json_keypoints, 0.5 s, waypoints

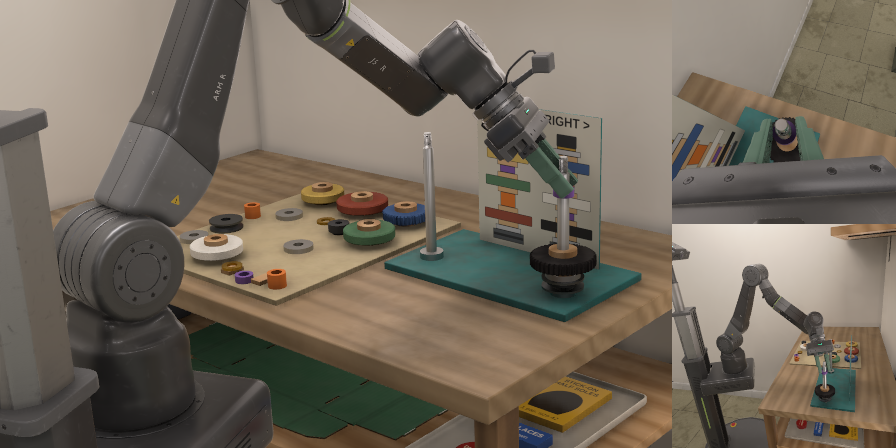R 509 -415 171, 3 -64 -77, -100 -3 0, 27. Base. Camera -927 -705 617, 87 38 -32, 38 -92 -6
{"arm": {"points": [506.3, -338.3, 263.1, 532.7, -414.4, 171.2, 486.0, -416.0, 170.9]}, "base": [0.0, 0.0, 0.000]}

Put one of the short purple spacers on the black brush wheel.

{"arm": {"points": [506.2, -338.1, 198.4, 528.3, -414.5, 106.5, 490.3, -415.8, 106.3]}, "base": [0.0, -0.1, 0.000]}
